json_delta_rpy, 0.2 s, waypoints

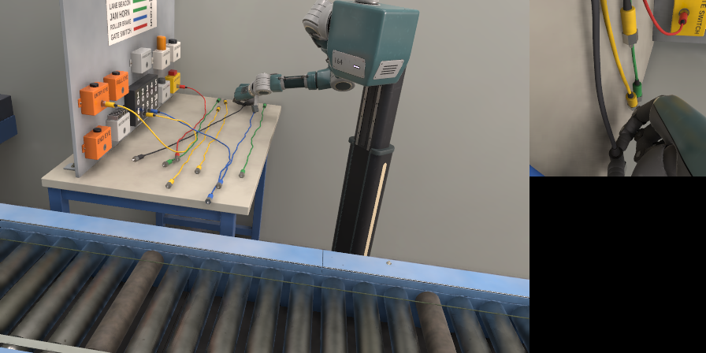R -24 -680 862, -57 -50 -65, 67 -75 -1, 2, tips 17 35 107, 19 60 109, 7 45 63, -10 42 56, -22 42 51. Base. Camera 1139 989 1486, -56 -71 -43, -81 58 9

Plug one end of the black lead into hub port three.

{"arm": {"position": {"x": 0.1, "y": 0.1, "z": -0.6}, "grip": 0.00, "thumb": {"thumb_x": 4.0, "thumb_y": 27.0, "thumb_z": -20.0}, "index": {"index_x": 6.0, "index_y": -28.0, "index_z": -22.0}, "middle": {"middle_x": 0.0, "middle_y": 0.0, "middle_z": -0.1}, "ring": {"ring_x": -0.2, "ring_y": 0.3, "ring_z": -0.3}, "little": {"little_x": 0.4, "little_y": 0.0, "little_z": 0.0}}, "base": {"forward": 0.1, "left": -0.1, "turn_left": 0.0}}
